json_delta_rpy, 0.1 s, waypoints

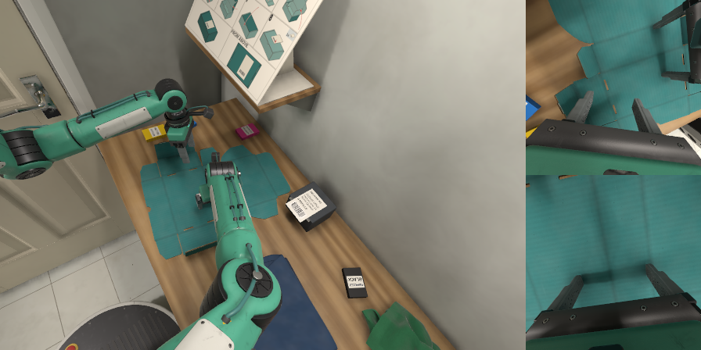R 580 171 16, 6 19 -98, 96 -28 0, 108. L 580 333 110, 5 -17 -98, -69 -72 9, 67. Base. Camera 330 -204 803, 46 37 -81, 76 -64 13

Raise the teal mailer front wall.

{"right": {"position": {"x": -0.4, "y": -0.4, "z": -7.8}, "rotation": {"roll": 0.0, "pitch": -0.4, "yaw": -0.5}}, "left": {"position": {"x": -48.8, "y": 3.4, "z": -9.2}, "rotation": {"roll": 3.6, "pitch": -4.5, "yaw": -20.2}}, "base": {"forward": 0.4, "left": 0.2, "turn_left": 0.0}}
